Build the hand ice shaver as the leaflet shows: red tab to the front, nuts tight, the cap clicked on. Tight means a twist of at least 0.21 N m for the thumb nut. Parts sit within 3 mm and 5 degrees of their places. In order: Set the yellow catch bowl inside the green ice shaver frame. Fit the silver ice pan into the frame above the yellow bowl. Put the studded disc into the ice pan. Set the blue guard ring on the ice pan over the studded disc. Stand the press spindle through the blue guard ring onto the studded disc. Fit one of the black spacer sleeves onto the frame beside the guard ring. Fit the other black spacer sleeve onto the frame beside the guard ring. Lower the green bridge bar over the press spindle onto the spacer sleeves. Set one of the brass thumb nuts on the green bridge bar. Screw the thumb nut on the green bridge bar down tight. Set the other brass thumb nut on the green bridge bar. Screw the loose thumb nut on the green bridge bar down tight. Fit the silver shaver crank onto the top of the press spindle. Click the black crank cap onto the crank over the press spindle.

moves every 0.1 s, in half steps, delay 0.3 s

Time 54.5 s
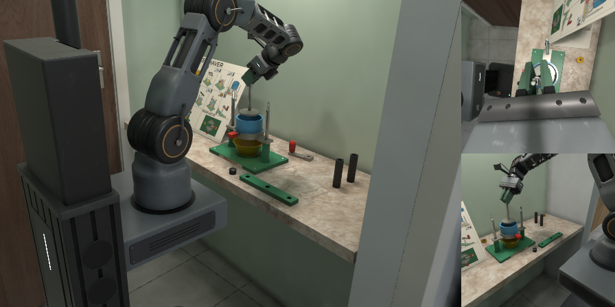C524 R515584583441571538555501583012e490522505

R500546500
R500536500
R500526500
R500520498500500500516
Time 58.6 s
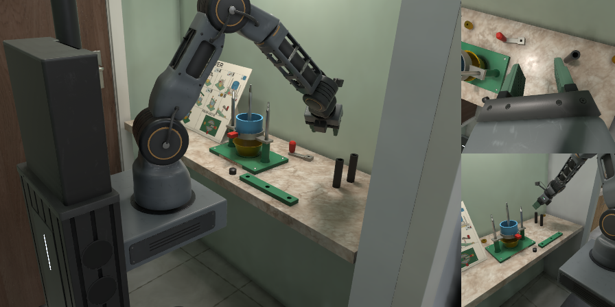C524 R574609541529572563590501457054e497520487

R532534462500516500500
R523522471
R510510485
hold
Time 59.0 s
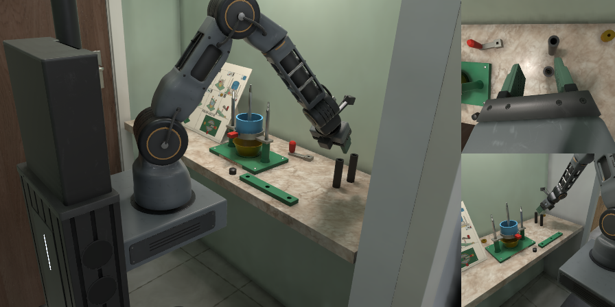C524 R581619533542572556579501438054e503523487

hold
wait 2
R500518502500502500500
R499538504
R499550504
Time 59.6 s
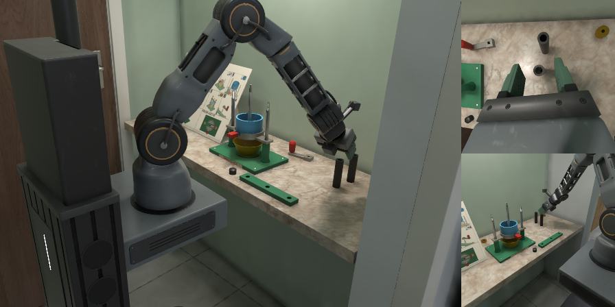C524 R583621530543572555578501437054e505525486

R500550502
R500540500
R500528500
R500514500
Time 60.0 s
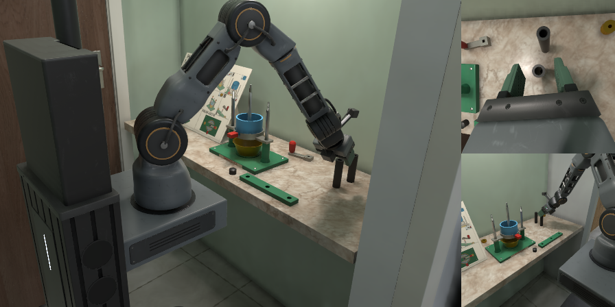C524 R583628531544571555577501437054e509528488

hold
hold
R500498500500500500460
R500500500500500500460
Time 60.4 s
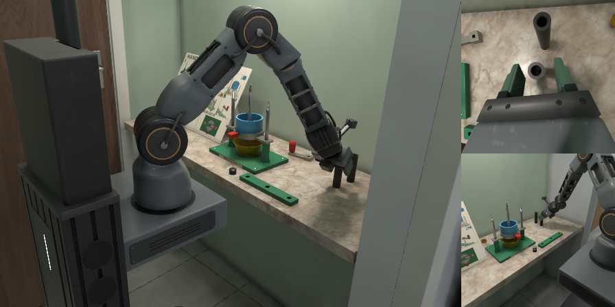C524 R583634531544571555577501437054e513531489

R500500500500500500460
hold
R500500500500500500460
R500500500500500500464
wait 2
